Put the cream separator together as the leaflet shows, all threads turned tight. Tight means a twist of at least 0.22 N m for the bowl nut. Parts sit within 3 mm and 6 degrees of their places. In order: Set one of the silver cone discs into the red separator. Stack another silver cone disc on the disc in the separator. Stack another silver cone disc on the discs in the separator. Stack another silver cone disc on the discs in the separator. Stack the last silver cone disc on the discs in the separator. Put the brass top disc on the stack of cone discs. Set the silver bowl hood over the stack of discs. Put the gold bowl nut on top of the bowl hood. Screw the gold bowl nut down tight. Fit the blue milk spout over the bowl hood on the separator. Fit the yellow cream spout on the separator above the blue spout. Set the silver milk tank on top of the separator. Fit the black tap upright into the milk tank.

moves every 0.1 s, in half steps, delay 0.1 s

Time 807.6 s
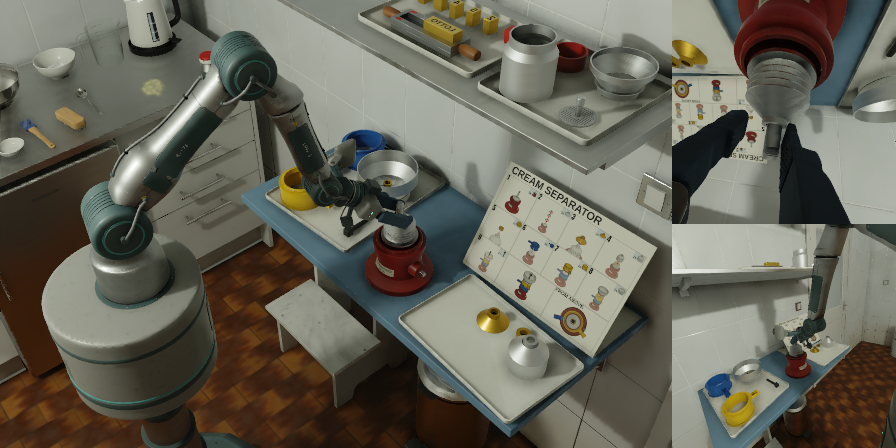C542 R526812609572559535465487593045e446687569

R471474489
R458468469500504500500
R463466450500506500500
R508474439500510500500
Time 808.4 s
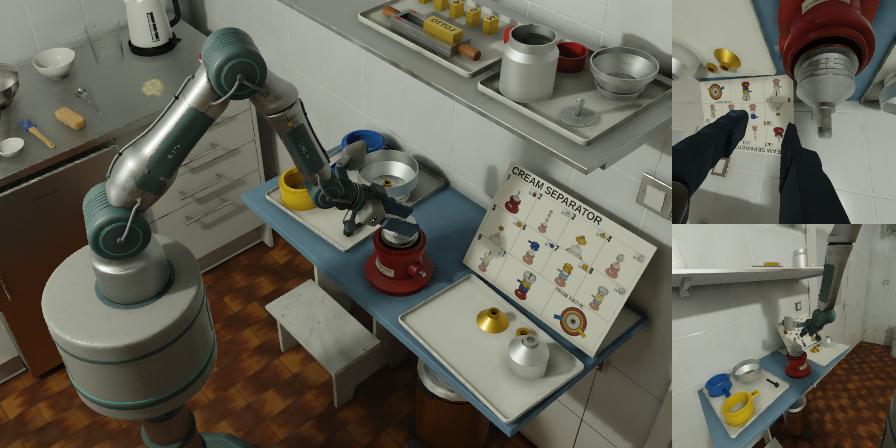C542 R532804591576559527476487596045e443681561

R580498443500514500500
R580510443500512500500
R580524443497512499500
R574540447497512499500
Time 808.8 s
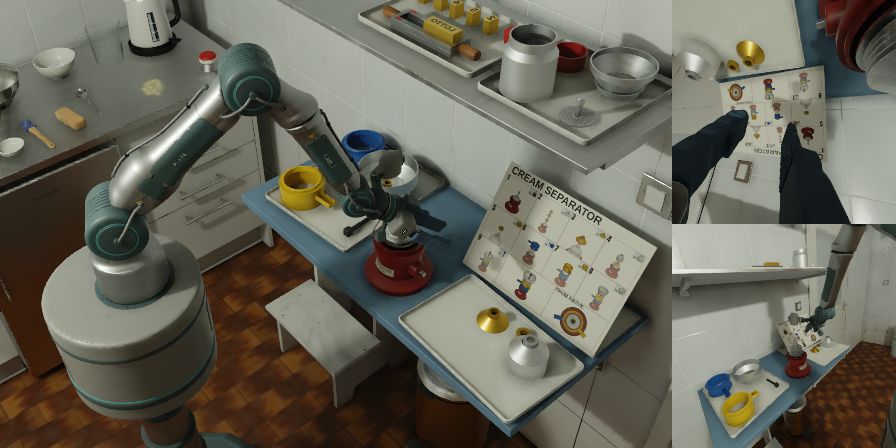C542 R551806578578560519486487598045e450686555

R566552454500510500500
R556566460500508500500
R548576467499508498500
R543584470499508498500
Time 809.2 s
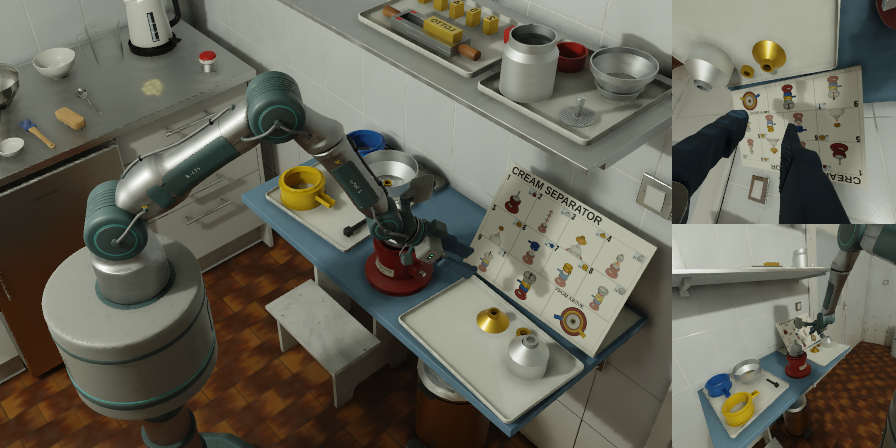C542 R565819568579560513493488599045e461699551

R540584474
R533582481500504500500
R523576489
R512556497
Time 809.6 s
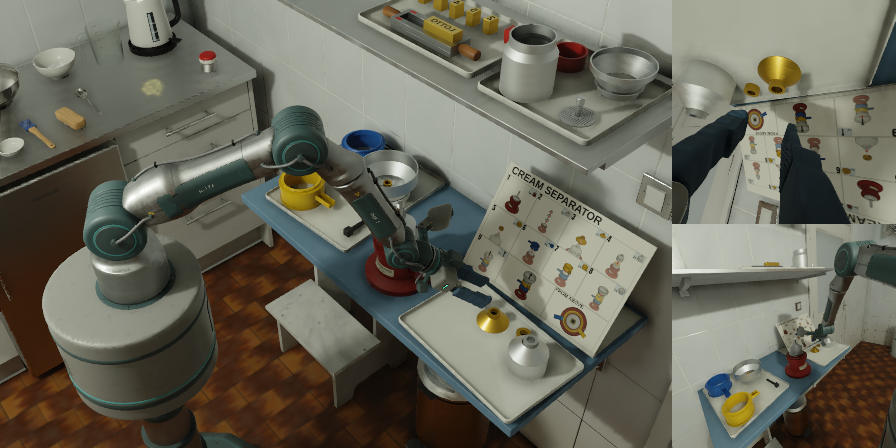C542 R574837563579561510497488599045e470717549

R504534500
R501512502
R498502501
hold
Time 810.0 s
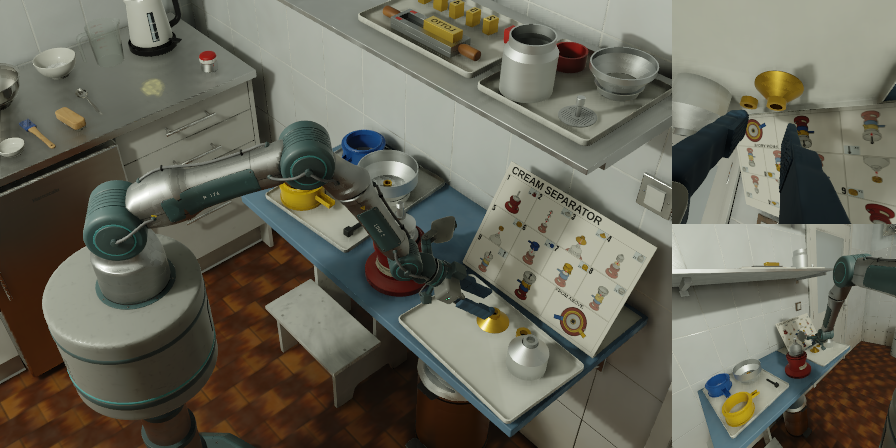C542 R576844563579560510497488599045e473726549

hold
hold
hold
R495496503
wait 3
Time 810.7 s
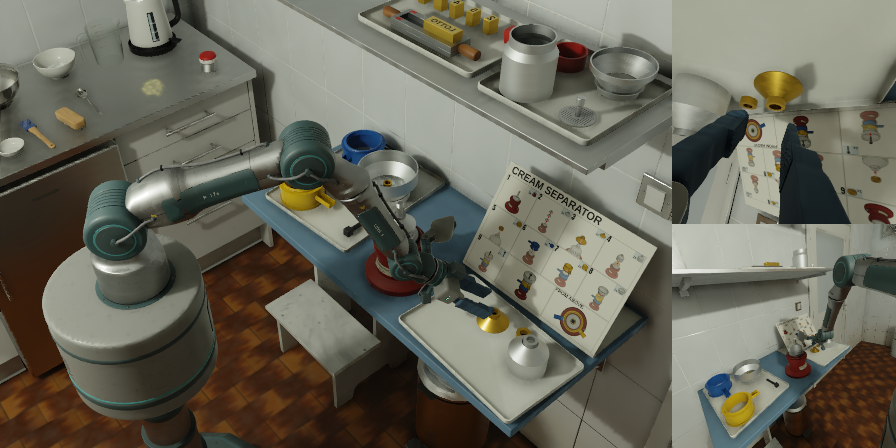C542 R576844563579560510497488599045e473726549

R511510503
R525524504
R530534503499500498500
R526532501
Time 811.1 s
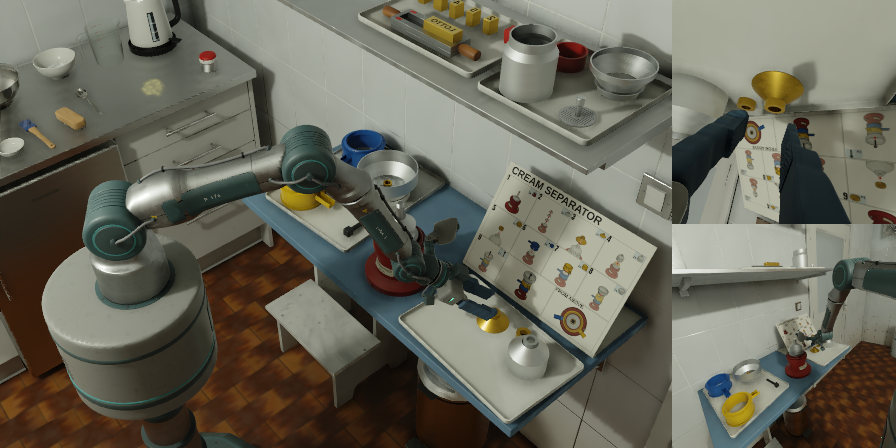C542 R579847563579561510497488599045e474730550

R516524500
R508514498
R501506497
hold
